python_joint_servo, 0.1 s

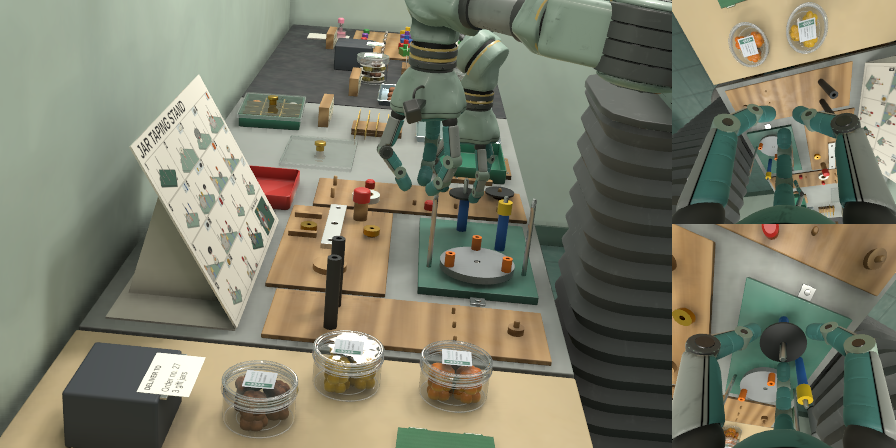R joints 81 35 -102 124 -135 96 71, 380 -126 875, 0 0 -100, -99 15 0, 58, tips 0 -38 146, 32 18 146, -33 18 147. L joints 106 58 -101 105 -117 110 28, 471 330 1041, 0 0 -100, 96 29 0, 23, tips 0 20 146, 17 -10 146, -17 -10 146. Torso joints 396. Base. Camera 496 1540 1462, 6 -92 -38, -99 -9 6
right.servo_j([1.419, 0.607, -1.772, 2.163, -2.351, 1.682, 1.237])
right.gripper.move(0.058)
right.move_thumb(0.000, -0.038, 0.146)
right.move_index(0.032, 0.018, 0.146)
right.move_middle(-0.033, 0.018, 0.147)
left.servo_j([1.844, 1.011, -1.762, 1.835, -2.039, 1.912, 0.494])
left.gripper.move(0.023)
left.move_thumb(0.000, 0.020, 0.146)
left.move_index(0.017, -0.010, 0.146)
left.move_middle(-0.017, -0.010, 0.146)
torso.move(0.396)
base.move(0.000, 0.000, 0.000)

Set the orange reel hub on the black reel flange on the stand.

right.servo_j([1.491, 0.682, -1.744, 2.223, -2.285, 1.717, 1.191])
right.gripper.move(0.066)
right.move_thumb(0.000, -0.041, 0.146)
right.move_index(0.035, 0.020, 0.146)
right.move_middle(-0.036, 0.020, 0.147)
left.servo_j([1.846, 1.010, -1.762, 1.837, -2.039, 1.915, 0.494])
left.move_index(0.017, -0.009, 0.146)
